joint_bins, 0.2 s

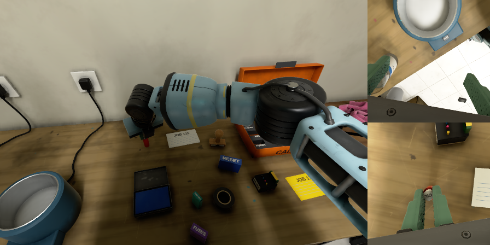R joints 116 1 -102 68 76 -64 50, 617 67 875, 35 14 -93, 37 -93 1, 13. L joints 144 83 -93 129 108 -106 -1, 341 380 1051, 0 0 -100, -76 -65 0, 110. Torso joints 403. Base. Head -9 43. Camera 197 -12 1313, 72 -11 -68, -15 -99 0

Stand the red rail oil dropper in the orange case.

141 132 130 134 138 121 127 25 128 128 128 128 128 128 128 255 128 128 128 128 128 128
